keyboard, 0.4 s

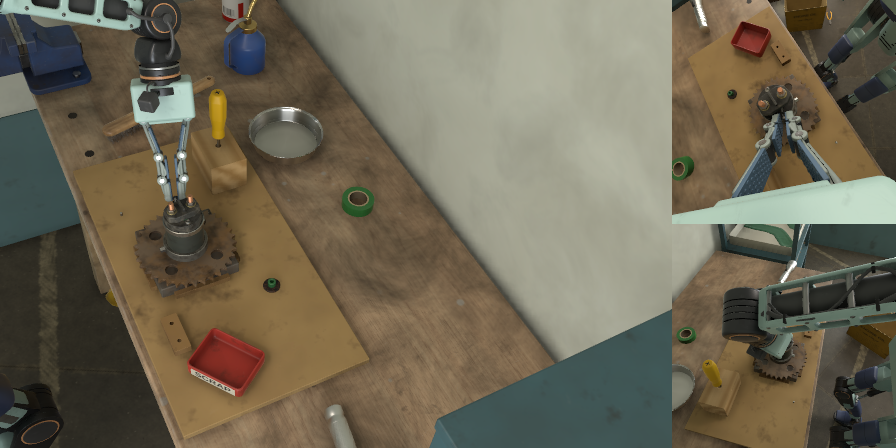R -190 980 902, 11 88 -45, -98 2 -21, 8. Camera 1125, 6 76 65, 100 -8 0

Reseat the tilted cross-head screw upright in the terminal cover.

> r2 i3 x8
